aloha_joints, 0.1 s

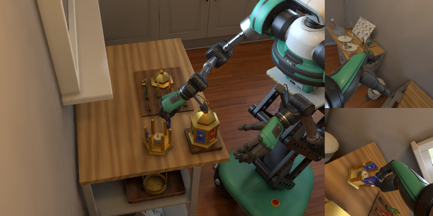R joints 38 25 -39 100 2 -90 36, 561 -181 165, 2 -28 -96, 99 -11 5, 0, tips 15 39 124, 23 53 126, 6 53 125, -10 43 56, -22 41 51. L joints 24 12 4 133 12 -88 70, 534 217 392, 59 -56 -58, -70 -71 -3, 96, tips 15 12 123, 21 -106 124, 4 -106 125, -13 -107 122, -28 -104 102. Torso joints 277. Base. Camera 1137 772 1298, -36 -62 -70, -86 50 -1
[0.422, 0.208, 0.065, 2.313, 0.216, -1.530, 1.224, 1.00, 0.015, 0.012, 0.123, 0.021, -0.106, 0.124, 0.004, -0.106, 0.125, -0.013, -0.107, 0.122, -0.028, -0.104, 0.102, 0.668, 0.436, -0.676, 1.751, 0.036, -1.574, 0.634, 0.00, 0.015, 0.039, 0.124, 0.023, 0.053, 0.126, 0.006, 0.053, 0.125, -0.010, 0.043, 0.056, -0.022, 0.041, 0.051, 0.277, 0.000, 0.000, 0.000]

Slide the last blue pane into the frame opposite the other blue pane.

[0.422, 0.208, 0.065, 2.313, 0.216, -1.530, 1.224, 1.00, 0.015, 0.012, 0.123, 0.021, -0.106, 0.124, 0.004, -0.106, 0.125, -0.013, -0.107, 0.122, -0.028, -0.104, 0.102, 0.619, 0.445, -0.668, 1.728, 0.031, -1.497, 0.661, 0.00, 0.016, 0.049, 0.120, 0.022, 0.047, 0.123, 0.005, 0.048, 0.122, -0.010, 0.043, 0.056, -0.021, 0.041, 0.052, 0.277, 0.000, 0.000, 0.000]
